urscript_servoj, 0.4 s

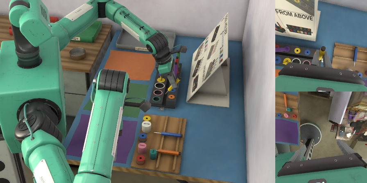R joints 115 77 -69 138 -45 115 -107, 277 -326 334, -8 0 -100, -1 -100 0, 110. L joints 97 50 -100 113 76 -67 46, 610 196 127, 37 -14 -92, -35 -94 0, 14. Torso joints 557. Base. Camera 209 -1170 1158, 14 78 -60, 99 -17 0
servoj([2.0116, 1.3385, -1.2016, 2.4030, -0.7853, 2.0128, -1.8591]) # right
rq_move(0) # right
servoj([1.6956, 0.8677, -1.7450, 1.9642, 1.3279, -1.1715, 0.8008]) # left
rq_move(222) # left
set_torso([0.557])
set_base([0.000, 0.000, 0.0000])

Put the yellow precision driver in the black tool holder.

servoj([2.0091, 1.3398, -1.2030, 2.4053, -0.7888, 2.0109, -1.8604]) # right
servoj([1.6602, 1.0655, -1.7416, 2.0759, 1.0703, -0.9431, 0.8317]) # left
rq_move(233) # left
set_torso([0.558])
